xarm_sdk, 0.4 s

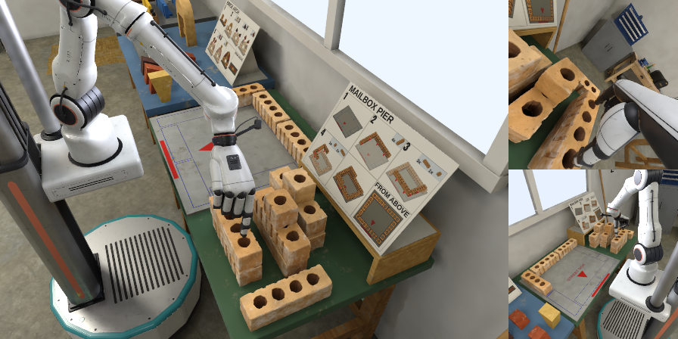R 382 -423 174, -20 0 -98, 1 -100 0, 88, tips 22 -8 177, 21 141 178, 9 62 105, -14 57 94, -30 55 84. Base. Camera 167 -1084 961, 29 68 -67, 92 -40 -1
arm.set_servo_cartesian([381.7, -423.5, 173.9, -179.8, 11.4, 0.5])
arm.set_gripper_position(548)
arm.move_thumb(21.6, -7.6, 176.5)
arm.move_index(21.3, 141.1, 178.3)
arm.move_middle(8.8, 62.0, 105.3)
arm.move_ring(-13.7, 57.2, 93.7)
arm.move_little(-30.5, 55.1, 84.2)
base.move(0.0, 0.0, 0.0)

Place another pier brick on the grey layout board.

arm.set_servo_cartesian([382.1, -425.1, 152.8, -179.9, 11.9, 0.4])
arm.set_gripper_position(495)
arm.move_thumb(21.6, -1.6, 176.5)
arm.move_index(21.4, 135.7, 178.4)
arm.move_middle(8.8, 62.0, 104.7)
arm.move_ring(-13.7, 57.2, 93.3)
arm.move_little(-30.1, 55.1, 83.9)
base.move(0.1, 0.0, 0.0)
